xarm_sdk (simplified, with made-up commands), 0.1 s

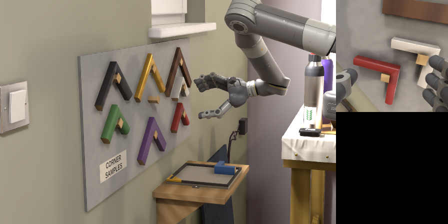R 212 -605 1186, 64 -73 -23, -36 -55 75, 108, tips 0 -67 176, 30 65 178, 0 65 178, -30 64 178. Camera 1449 1015 1517, -54 -82 -18, -83 56 -2
arm.set_servo_cartesian([211.7, -605.3, 1185.8, 107.0, -38.0, 30.7])
arm.set_gripper_position(604)
arm.move_thumb(0.0, -66.9, 175.9)
arm.move_index(30.3, 64.9, 178.1)
arm.move_middle(0.0, 64.6, 178.2)
arm.move_ring(-30.3, 64.4, 178.2)

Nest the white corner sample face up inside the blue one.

arm.set_servo_cartesian([221.4, -615.2, 1204.2, 97.7, -41.8, 33.7])
arm.set_gripper_position(606)
arm.move_thumb(0.0, -67.0, 175.9)
arm.move_index(30.3, 64.4, 178.5)
arm.move_middle(0.0, 64.9, 178.2)
arm.move_ring(-30.3, 64.6, 178.2)
